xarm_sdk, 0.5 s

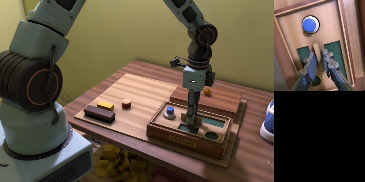R 483 -120 82, 0 0 -100, 96 29 0, 18. Base. Camera -156 -484 592, 62 60 -50, 69 -72 0
arm.set_servo_cartesian([483.1, -119.6, 81.5, -179.9, 0.2, 107.0])
arm.set_gripper_position(109)
base.move(0.0, 0.0, 0.0)

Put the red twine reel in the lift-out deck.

arm.set_servo_cartesian([483.1, -119.0, 102.3, -179.8, 0.1, 106.9])
arm.set_gripper_position(108)
